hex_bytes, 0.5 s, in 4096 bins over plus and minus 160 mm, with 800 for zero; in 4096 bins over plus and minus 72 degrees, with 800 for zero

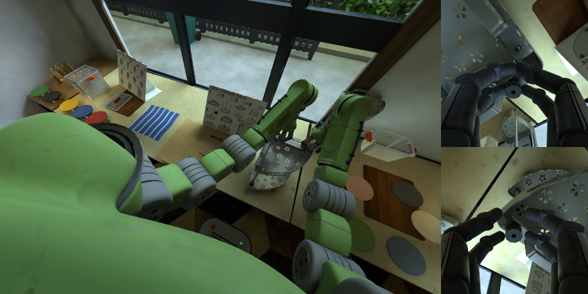R 420 585 354, 1 100 0, -96 1 -27, 28, tips 19 -22 146, 18 21 146, -18 22 147, -18 -22 146. L 278 584 423, -1 100 0, -37 0 93, 0, tips 18 8 143, 18 -5 141, -18 -18 146, -18 17 146. Base. Camera 906, 0 85 53, 100 0 0

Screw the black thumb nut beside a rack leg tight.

8007A78007FE7FD4EBC4F8008008008008008008008008008008008007D98798097FD801B21FFF80080B8128007FC80D8007D381880082681B800800800
